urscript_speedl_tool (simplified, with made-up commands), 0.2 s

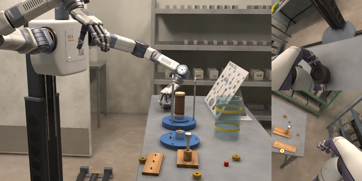R -153 127 1221, 0 100 0, 89 0 -46, 96, tips 15 -12 123, 21 106 124, 4 106 125, -13 107 122, -28 104 102. L 185 545 1938, 2 100 -5, 90 0 43, 42, tips 15 -17 124, 24 -74 125, 6 -74 125, -10 -40 61, -21 -40 55. Base. Camera 577, 0 23 97, 100 0 0

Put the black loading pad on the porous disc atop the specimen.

right: speedl(in_tool([0.000, 0.000, 0.000, 0.00, 0.00, 0.00]), a=5)
right: rq_move(0)
right: set_thumb([0.000, 0.000, 0.000])
right: set_index([0.000, 0.000, 0.000])
right: set_middle([0.000, 0.000, 0.000])
right: set_ring([0.000, 0.000, 0.000])
right: set_little([0.000, 0.000, 0.000])
left: speedl(in_tool([-0.118, 0.010, -0.171, -0.02, 0.00, -0.28]), a=5)
left: rq_move(183)
left: set_thumb([0.000, 0.000, 0.000])
left: set_index([0.000, 0.000, 0.000])
left: set_middle([0.000, 0.000, 0.000])
left: set_ring([0.001, -0.005, -0.012])
left: set_little([0.000, -0.003, -0.007])
set_base([0.000, 0.000, 0.00])
